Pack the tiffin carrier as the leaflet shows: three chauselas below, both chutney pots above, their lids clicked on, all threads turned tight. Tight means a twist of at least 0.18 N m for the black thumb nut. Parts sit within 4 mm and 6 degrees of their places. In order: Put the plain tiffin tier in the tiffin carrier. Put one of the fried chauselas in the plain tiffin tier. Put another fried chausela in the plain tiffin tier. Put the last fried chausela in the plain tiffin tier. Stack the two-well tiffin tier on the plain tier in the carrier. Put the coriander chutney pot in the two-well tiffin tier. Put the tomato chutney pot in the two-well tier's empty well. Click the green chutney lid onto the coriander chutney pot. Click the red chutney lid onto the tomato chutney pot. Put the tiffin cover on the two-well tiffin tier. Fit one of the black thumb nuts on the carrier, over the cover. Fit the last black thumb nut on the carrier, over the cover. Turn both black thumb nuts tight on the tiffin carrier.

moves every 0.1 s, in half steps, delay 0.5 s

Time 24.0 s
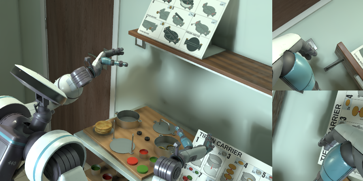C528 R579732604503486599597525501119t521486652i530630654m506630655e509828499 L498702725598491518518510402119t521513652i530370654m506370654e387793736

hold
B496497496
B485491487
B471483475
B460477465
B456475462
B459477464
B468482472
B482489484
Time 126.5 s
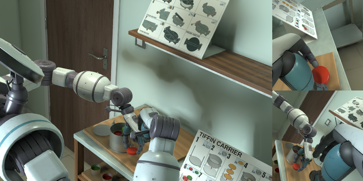C528 R525711569494591542488458590033t522531653i534584654m509585654e514756450 L516778638493599488420502560030t522478653i522409655m509446583e398723711

L444514578499514502500e442506513
L450530570499514502500e450512509
L468542546500510503500
L487542522
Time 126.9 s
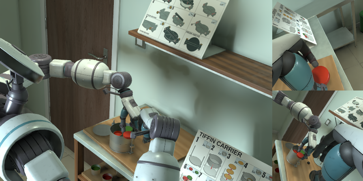C528 R525711569494591542488458590033t522531653i534584654m509585654e513756450 L510762647491599489428502569030t522478653i522409655m509446583e394716713

L497528505502502501500
hold
hold
hold
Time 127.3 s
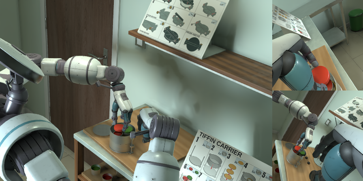C528 R525711569494591542488458590033t522531653i534584654m509585654e514756450 L499765663490599489435502576030t522478653i522409655m509446583e382717716

L501506498
L502510497499500502500
L502514497
L501516498
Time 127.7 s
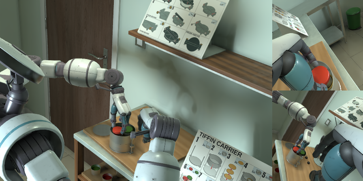C528 R525711569494591542488458590033t522531653i534584654m509585654e514755450 L498770664490599490436501577030t522478653i522409655m509446583e380719716

L500518500
L500516500
hold
hold
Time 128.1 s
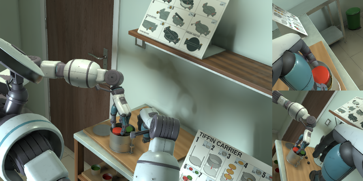C528 R525711569494591542488458590033t522531653i534584654m509585654e514756450 L498771663489599490436501577030t522478653i522409655m509446583e380720715

L500502500
hold
Lt499496500
L500500500t500499500i500501500
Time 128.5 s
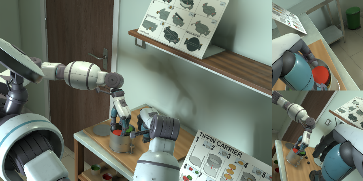C528 R525711569494591542488458590033t522531653i534584654m509585654e514756450 L498774663489599489436501577030t522478653i522409655m509446583e381722715

Lt500501500i500499500
hold
Lt500501500i500499500
Lt500501500i500499500
Lt500503500i500497500
hold
Li500497500m500500501
Lt501500500
hold
Li499497500
L500496500t500501500
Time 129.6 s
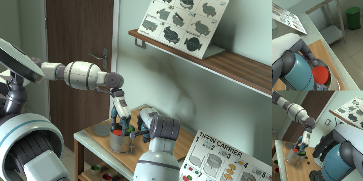C528 R525711569494591542488458590033t522531653i534584654m509585654e514756450 L498774663489599490436501577035t521481653i522406655m509446583e381722715

L500490500
L500484500t499498500i500501500m500500509
L500484500t500494500i501506500
L500486500t500490500i501510500
L498492499501500498500t500489500i501511500
L498498499502498497500t500489500i501511500e490492503
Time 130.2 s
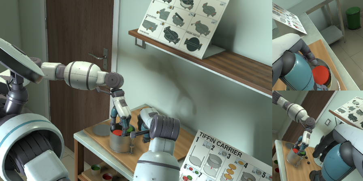C528 R525711569494591542488458590033t522531653i534584654m509585654e514756450 L498774663489599489436501577036t522481653i521403655m509446584e381722715

L498500499502498494500t500491500i501505500e488492504
L497500500502498494500t500497500i501505500
L497500500503498495500i500501500
L497502500503498495500t500491498i501510498m500500498
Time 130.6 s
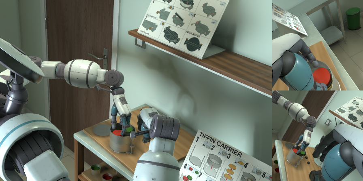C528 R525711569494591542488458590033t522531653i534584654m509585654e514756450 L498771663489599490436501577026t522474654i522410655m509446593e381721715

L498502499503498495500t500498500i500501500m500499500
Lt500496499i500503499
L500504500501500498500t500502501i500497501m500500501
L500508500
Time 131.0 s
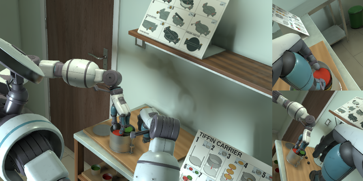C528 R525711569494591542488458590033t522531653i534584654m509585654e514756450 L498771663493599491435502576013t522466654i523419655m509446593e378719716

L500512500i500498501
L499514502t500501500
L500518500i499499500
L500524500t499502500
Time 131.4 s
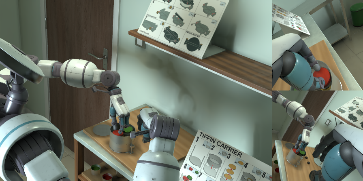C528 R525711569494591542488458590033t522531653i534584654m509585654e514756450 L498771663496600493434502575007t522461653i524423654m509445593e377719716

L500530503
L500534503
hold
L500532503t499502501
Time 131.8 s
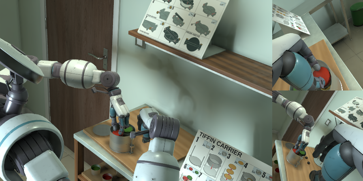C528 R525711568494591542488458590033t522531653i534584654m509585654e514756450 L497772663497600494434503575008t522462653i524421655m509446593e376720716

L500522503t500499500i500501500
L499510502t500498500i500503500m500500498
L499494502t500500499i500501500m500500499
L499480502t500504500i500497500
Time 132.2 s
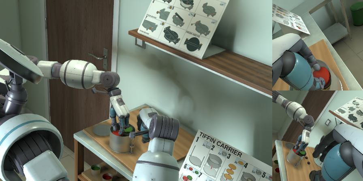C528 R524711568494591542488458590033t522531653i534584654m509585654e514756450 L498772663497600494434502575008t522462653i523421654m509446593e377720716

L500466500t500508501i499493500m500500501e499482502
L500464497i499493500e499480502
L501478498e499488502
hold
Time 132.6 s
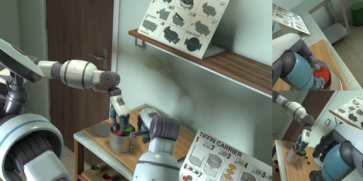C528 R525711569494591542488458590033t522531653i534584654m509585654e514756450 L498772663496600494435502576007t522462653i523422655m509446592e377720716

hold
hold
hold
L498500499t500505501i500493502m499500505
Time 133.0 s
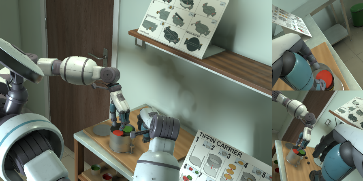C528 R525711569494591542488458590033t522531653i534584654m509585654e514755450 L497765663497600494434502575017t522468653i523416655m509446593e376717716

Lt499518502i501483502m498495525
Lt500529502i504467501m497470551
Lt500537497i504469498m498442552
Lt501528496i504479497m499432533
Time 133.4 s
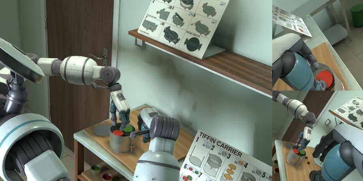C528 R525711569494591542488458590033t522531653i534584654m509585654e514755450 L498766663496600494434503575018t521469654i523415655m509446593e376717716

Li504487497
Lm500477501
Lm500493499
hold
